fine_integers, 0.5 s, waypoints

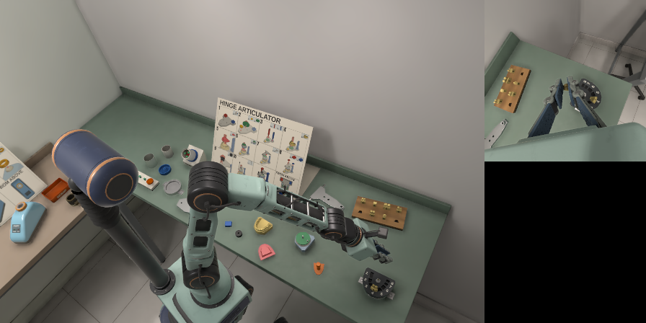R 455 -350 137, 45 -36 -82, -63 -77 0, 13. Base. Camera -72 -551 1191, 36 58 -73, 72 -67 -18
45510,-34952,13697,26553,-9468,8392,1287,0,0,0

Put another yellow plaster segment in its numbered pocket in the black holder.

39743,-38724,10932,27368,-7777,8613,770,-5,-15,-1
